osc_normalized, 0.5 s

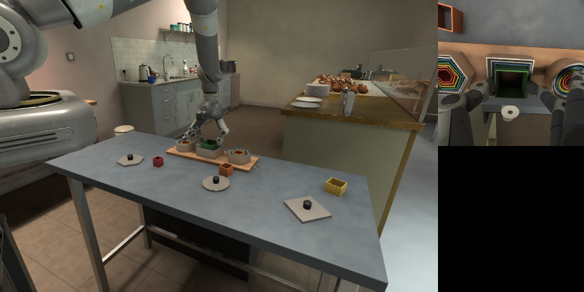R 628 172 928, 0 1 -100, -41 91 1, 55, tips 0 -41 176, 30 113 167, 0 38 178, -30 112 168. Base. Camera 77 -549 1271, 59 71 -38, 77 -64 0

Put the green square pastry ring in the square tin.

[0.000, 0.000, 0.000, 0.000, 0.000, 0.000, 0.25, 0.000, -0.028, 0.004, 0.000, -0.021, 0.022, 0.000, 0.044, 0.006, 0.000, -0.021, 0.019, 0.000, 0.000, 0.000]
